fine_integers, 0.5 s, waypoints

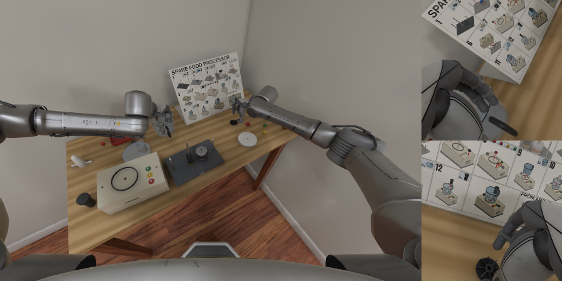R 770 -134 75, -7 24 -97, 96 29 0, 27, tips 15 21 122, 17 81 124, 7 47 80, -11 43 71. L 637 202 151, 0 1 -100, -100 9 0, 58, tips 13 -14 134, 26 -88 136, 7 -88 136, -11 -43 71. Base. Head 0 52. Camera 132 0 685, 62 0 -79, 0 -100 0
76973,-13390,7504,-17455,-23582,-2216,2672,1479,2093,12248,1657,8087,12385,691,4683,8017,-1077,4339,7116,63735,20183,15092,-21129,23234,99,5754,1258,-1398,13399,2560,-8767,13552,672,-8776,13572,-1085,-4333,7143,0,0,0,7,9011

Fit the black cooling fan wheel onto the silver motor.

78963,-15974,6222,-15788,-23025,-3442,3353,1384,1628,12439,1615,8548,12568,689,4681,8024,-1079,4339,7125,63746,20184,15081,-21134,23237,100,5789,1249,-1446,13399,2559,-8782,13553,671,-8781,13570,-1090,-4384,7147,5,4,-4,13,9009
